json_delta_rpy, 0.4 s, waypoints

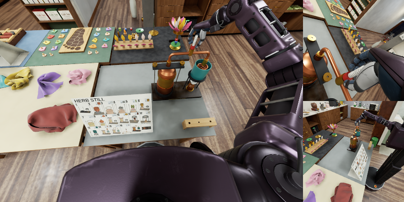R 584 -251 417, 5 1 -100, 86 50 5, 26, tips 13 20 105, 20 58 105, 6 59 105, -9 34 55, -18 33 50. Base. Camera 116 -8 721, 47 -3 -88, -7 -100 0

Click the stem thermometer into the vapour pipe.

{"arm": {"position": {"x": -8.7, "y": -6.2, "z": 60.1}, "grip": 0.89, "thumb": {"thumb_x": 0.0, "thumb_y": -26.5, "thumb_z": 0.0}, "index": {"index_x": 0.0, "index_y": 26.8, "index_z": 0.0}, "middle": {"middle_x": 0.0, "middle_y": 26.6, "middle_z": 0.0}, "ring": {"ring_x": -0.1, "ring_y": -0.4, "ring_z": 0.3}, "little": {"little_x": -0.6, "little_y": 0.0, "little_z": -0.5}}, "base": {"forward": 0.1, "left": 0.1, "turn_left": 0.0}}
